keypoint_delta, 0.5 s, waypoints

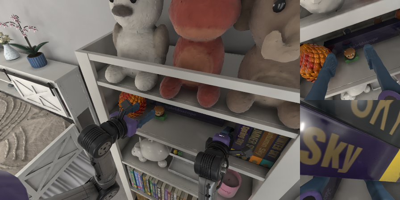R 262 533 424, 59 27 76, -1 94 -33, 14. L -51 419 449, 56 26 79, 81 0 -58, 55. Camera 568, -4 64 77, 100 7 0

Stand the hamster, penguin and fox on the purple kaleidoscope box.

R516500492502496501502504498 L500500500
